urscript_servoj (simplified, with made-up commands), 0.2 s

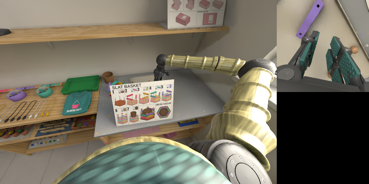R joints 104 69 68 110 -88 -80 11, 674 -417 83, 0 0 -100, -48 88 0, 27. Torso joints 588. Base. Head -20 47. Camera 125 -28 657, 64 -23 -73, -34 -94 0
servoj([1.8166, 1.1964, 1.1884, 1.9154, -1.5365, -1.3971, 0.1998])
rq_move(193)
set_torso([0.588])
set_base([0.000, 0.000, 0.0000])
set_head([-0.3496, 0.8199])

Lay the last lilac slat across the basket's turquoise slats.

servoj([1.8259, 1.2373, 1.1670, 1.8941, -1.5407, -1.3906, 0.3027])
